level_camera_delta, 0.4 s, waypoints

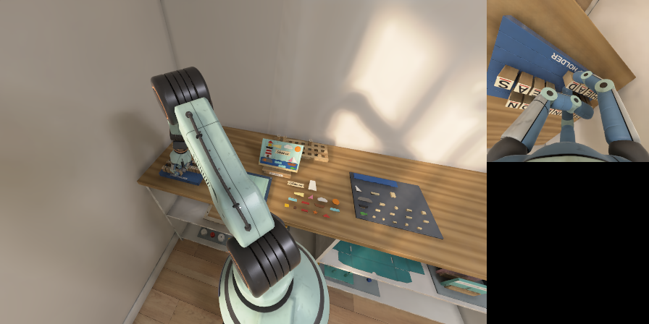R -313 673 594, -24 97 4, -96 -25 15, 26, tips 0 28 102, 17 8 150, -14 7 150. Base. Head -73 46. Camera 728, 0 72 70, 100 0 0

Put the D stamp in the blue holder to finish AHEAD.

R501500500500500501497t500500499i500501499m499502499 B501500500 E500500
